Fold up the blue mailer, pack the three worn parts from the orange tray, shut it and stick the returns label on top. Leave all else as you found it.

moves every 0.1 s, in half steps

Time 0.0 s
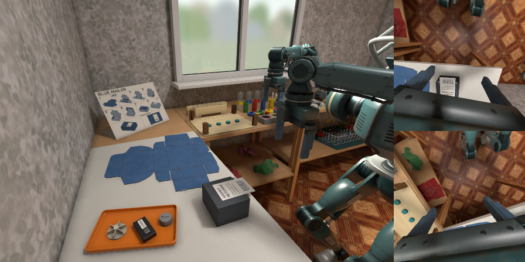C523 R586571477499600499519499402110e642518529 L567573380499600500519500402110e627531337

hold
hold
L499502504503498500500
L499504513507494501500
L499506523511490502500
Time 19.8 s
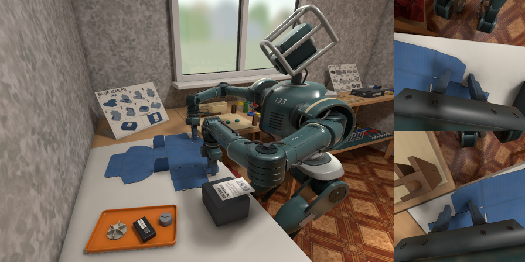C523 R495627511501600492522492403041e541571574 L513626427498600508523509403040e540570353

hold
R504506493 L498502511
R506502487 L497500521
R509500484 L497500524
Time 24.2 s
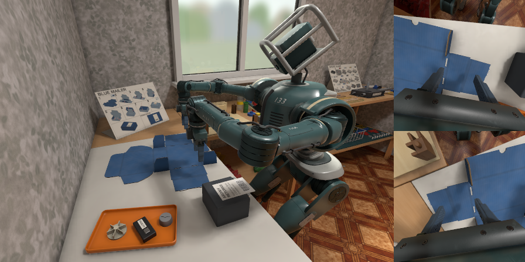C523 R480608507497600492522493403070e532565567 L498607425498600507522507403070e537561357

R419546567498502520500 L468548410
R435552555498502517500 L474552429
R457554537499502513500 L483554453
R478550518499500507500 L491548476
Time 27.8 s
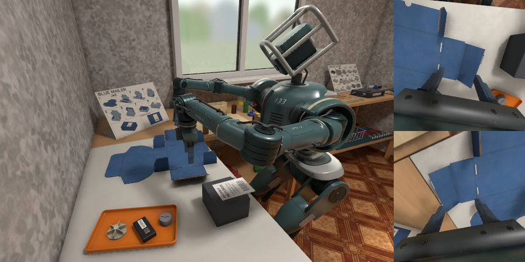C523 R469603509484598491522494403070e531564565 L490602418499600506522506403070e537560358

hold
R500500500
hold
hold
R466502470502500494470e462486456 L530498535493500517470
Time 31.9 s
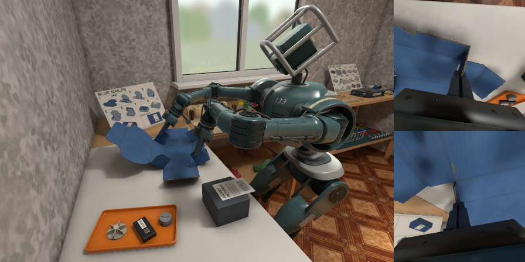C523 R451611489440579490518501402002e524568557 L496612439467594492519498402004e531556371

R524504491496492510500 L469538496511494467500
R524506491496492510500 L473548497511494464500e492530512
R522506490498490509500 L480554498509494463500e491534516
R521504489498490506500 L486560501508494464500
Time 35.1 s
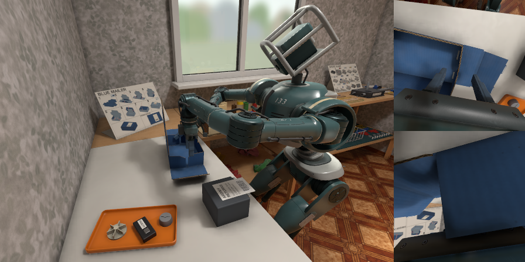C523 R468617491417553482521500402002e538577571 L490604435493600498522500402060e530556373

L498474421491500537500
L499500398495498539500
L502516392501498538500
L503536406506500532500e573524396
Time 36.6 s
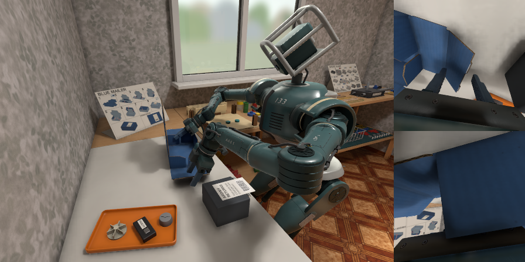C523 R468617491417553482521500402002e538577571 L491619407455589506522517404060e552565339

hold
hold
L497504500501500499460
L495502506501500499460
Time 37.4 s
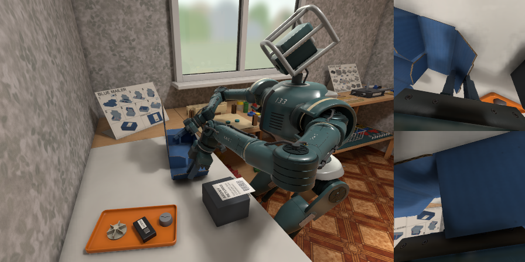C523 R468617491417553483521500402002e538577571 L490618410455589507522518404019e550565341

L490486529504500498500
L493486520503500500500
L495488509
hold
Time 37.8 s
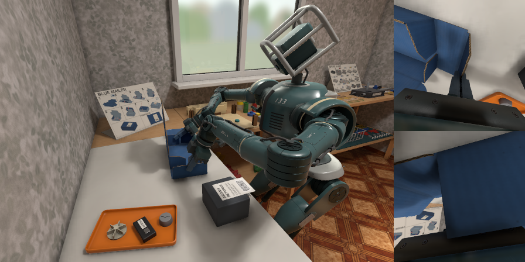C523 R468617490417553482522500402002e538577571 L489614415455589509521521405002e548564344

L496496504
L496488504
L495476509496500499500
L493464517489500498500e476468530
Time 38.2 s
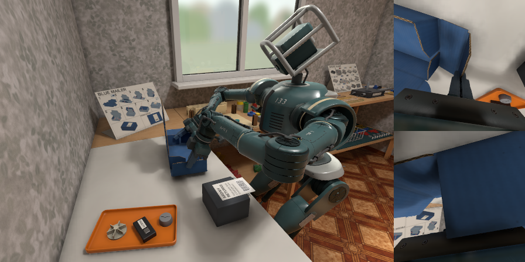C523 R468617490417553482521500402002e538577571 L489610416455589506521518404002e547562345

L489458528480500496500e462454552
L487454539476500494500
L486456549471500493500
L484464558467500492500
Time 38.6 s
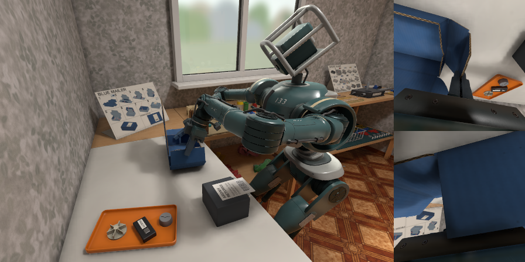C523 R468617490417553482521500402002e538577571 L487600424460591488522497402002e538552359

L481472563464500492500
L481480563466500494500
L485488559468500493500
L487496548474498496500
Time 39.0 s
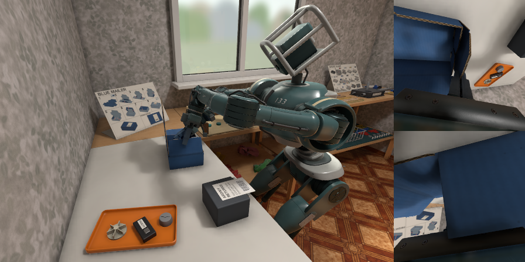C523 R468617490417553482521500402002e538577571 L484597437465587466521472406002e530546383

L489502533481500497500
L493502517490500499500
hold
hold
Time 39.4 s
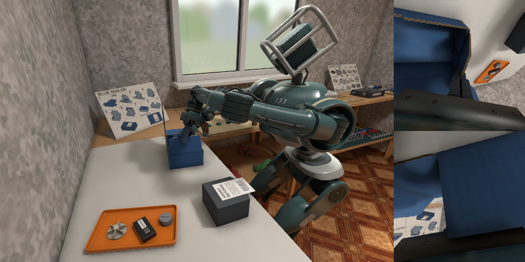C523 R468617490417553482521500402002e538577571 L483597440466585460520465409002e528546392

hold
L478500491512500505540
L463496478523500510540e508498446
L472484459533500514540
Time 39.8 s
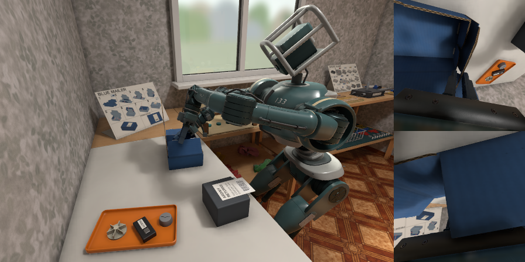C523 R468617490417553482521500402002e538577571 L479596437462587469521475405018e529546387

L497472446536502516536
L512468426537502519500
L517476411535500518500
L519492402536498516500e578524361
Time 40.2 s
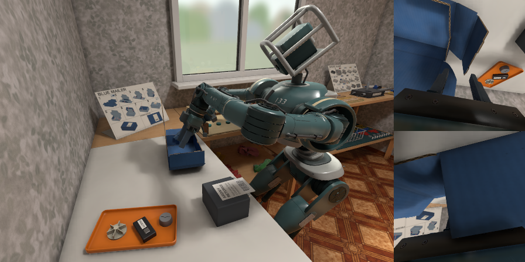C523 R468617490417553482522500402002e538577571 L482589421450586492522504402050e538547361

L521508401536498516500
L520528405534498516500
L516544415534498516500
L510558440536496516500
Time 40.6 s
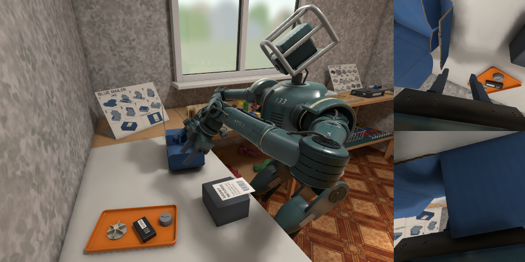C523 R468617490417553482522500402002e538577571 L487595402439578513521531407050e558558335

L505564467535496515500
L496560510535498512500
L489548546536498511500
L481528576536500508500e477530511
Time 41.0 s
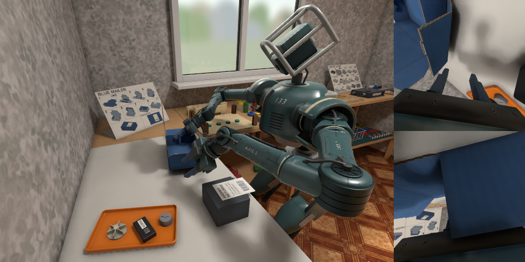C523 R468617490417553482521500402002e538577571 L486606406432567531518556419050e568569329

Re494500495 L477514592534500506500
R499530501 L474512599530500505500
L476520599527500505500
L481518579
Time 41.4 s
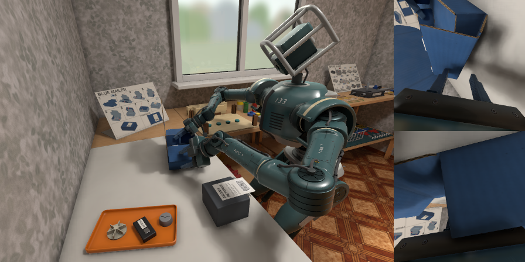C523 R468617490417553482521500402002e538577571 L481609426430556544515573433050e558575335

L485504556500500500500
L486500543483500495500
L487502539468500493500
L489508533463500491500
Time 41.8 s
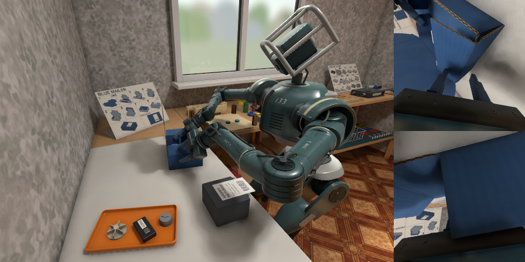C523 R468617490417553482521500402002e538577571 L479608434431562538517565426050e547575345

L490512526461500490500
L493518520461502490500
L495522514461502490500
L496528510463500491500e464470556
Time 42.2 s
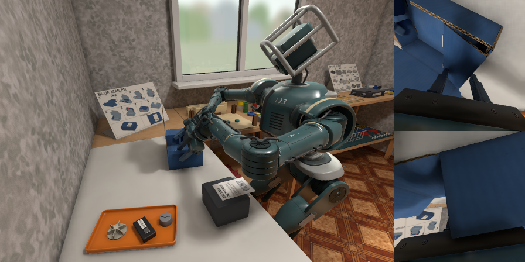C523 R468617490417553482521500402002e538577571 L478611439436575517520538410050e537569357

L496528507461500492500
L495532506463500491500
L496534504464500489500
L496534504467500492500
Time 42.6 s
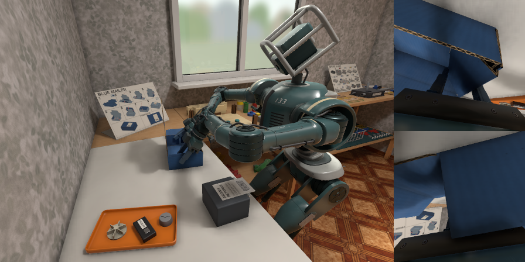C523 R468617490417553482521500402002e538577571 L478617440441580495522510403050e531565369

L496530504471500493500
L497522503484500494500
hold
hold
hold
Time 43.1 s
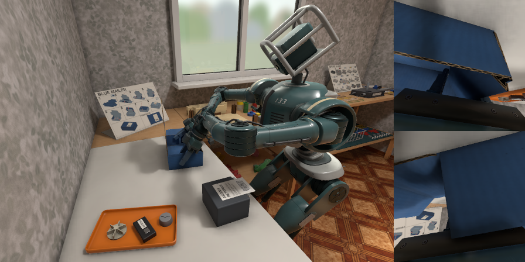C523 R468617490417553482521500402002e538577571 L478620440443581487522499402050e529564376

L507506493496500499490
L516508482489500498490
L513506479484500497490
L506502481483500495472
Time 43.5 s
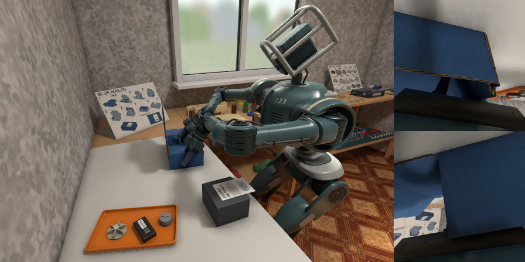C523 R468617490418554481522500403002e538577571 L480621438444581482521493403037e529564376

L503502481483498495500
L500504484484498497500
hold
L497506500
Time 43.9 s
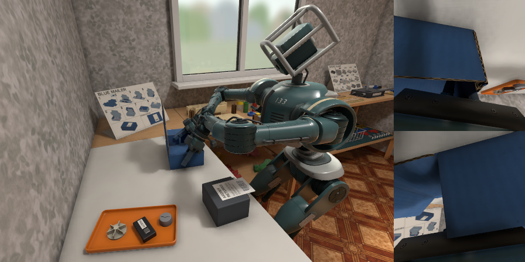C523 R468617490418554481522500402002e538577571 L481621435445580476521485403018e529563377

hold
L496506502493498499493
Le495494517
hold
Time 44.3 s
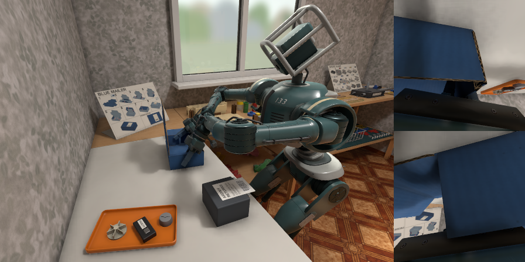C523 R468617490418554481522500402002e538577571 L481621435446580475521485403016e529563377

hold
hold
hold
hold
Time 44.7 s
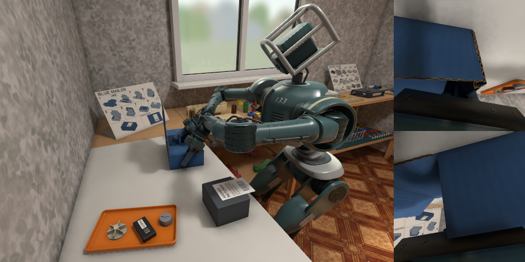C523 R468617490418554481522500402002e538576571 L481621435446580475521485403016e528562377

hold
hold
R499530504502502491512 L497510503494498500510
R499528504 L497514500
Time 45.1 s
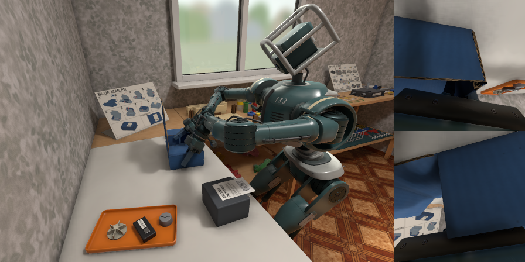C523 R468618490418555482522500402007e538577571 L481621435445580476521485403021e528562377

R497510500500500497500 L498518496496498499493
R497490497499500504500 L500522494496498499490
R500480497 L500528494
R504474501500500503500 L498536496
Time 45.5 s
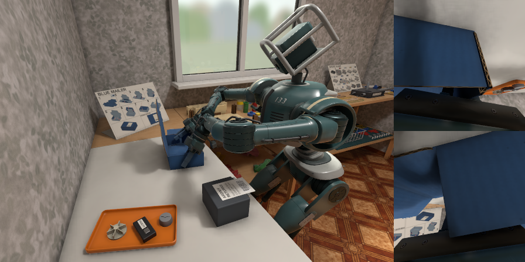C523 R468616490418554482522500402014e538576571 L481622435446580474522483404019e528563378

R513458509500498497500 L498540496
R518444522502500491500 L498544496497500500495
R509454535506500481500 L497544497501500501500
R497478546505500473500 L497544500504500504500
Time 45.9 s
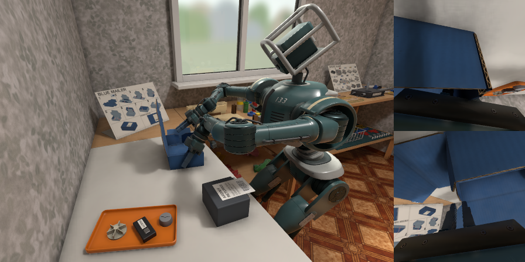C523 R472607493420557482522500402014e542571574 L481622435447581475522484404019e528564377

R489490549507500468500 L497544500503500505500
R490492550507500468500 L496540502
R490492550507500468500 L496528502
R490494547505500470500 L496518502498502506500
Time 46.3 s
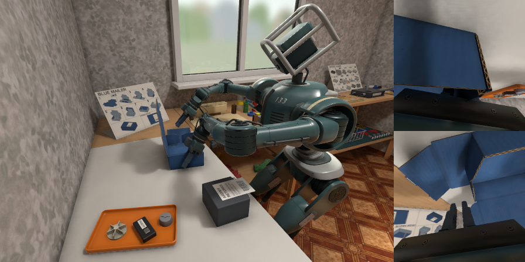C523 R471604505437576486522500403014e545566577 L481623435447582478522488403018e529564376

R493496529504500480500 L495516503
R498498511 L496516502498500506500
hold
hold
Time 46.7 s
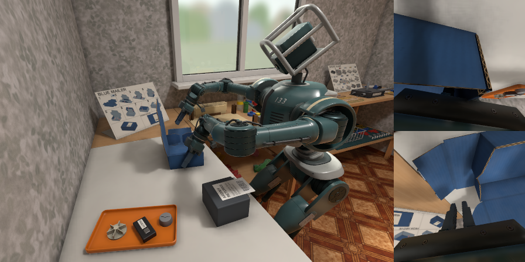C523 R470603509444582487522500403014e545565576 L481623435447582478521488403017e529564376

hold
hold
R499504499
R499506499
hold
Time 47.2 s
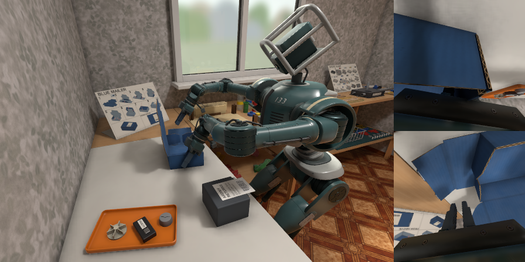C523 R470604508444582487522500403014e545565576 L481623435447582478522488403017e529564376

hold
hold
L497506500496500504493e499494504
L497500500
L497496497493500505500
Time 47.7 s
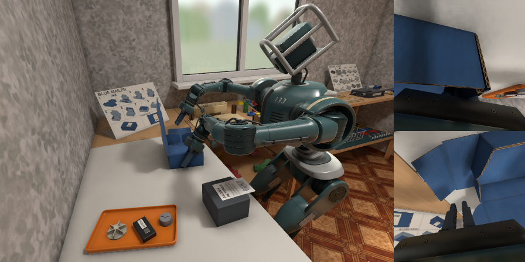C523 R470604508444582487522500403014e545565576 L481623436447582479521489403016e529563376

L497494495
L497498495
hold
L497504495493498502506
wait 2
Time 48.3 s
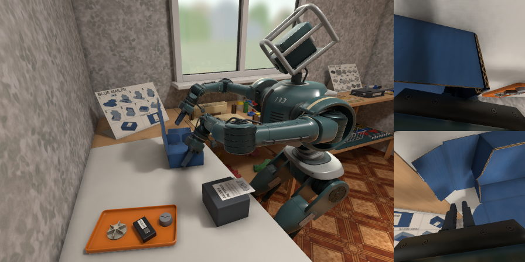C523 R470604508444582487522500403014e545565576 L481622436446581479520488403016e529563376

L498502493
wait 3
L496510496
L497516497
L498522496
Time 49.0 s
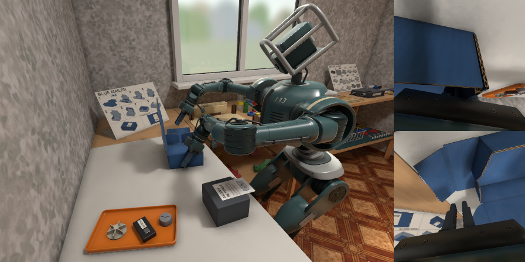C523 R470604508444582487522500403014e545565576 L481622435446582479520488403016e529563376

L498526496
L500532494
L500534494
L500536494
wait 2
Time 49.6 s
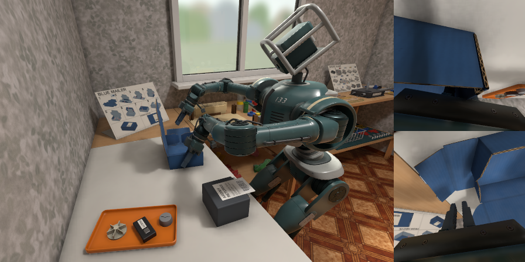C523 R470604508444582487522500403014e545565576 L481623435447582479520488403016e529564376

L500536494493498505510
hold
hold
L500534494
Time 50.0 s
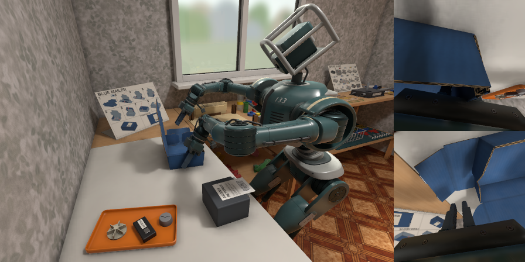C523 R470604508444582487522500403014e545565576 L481623435448583478520488403026e529564376

hold
L498534496495498509492
L498536496
hold
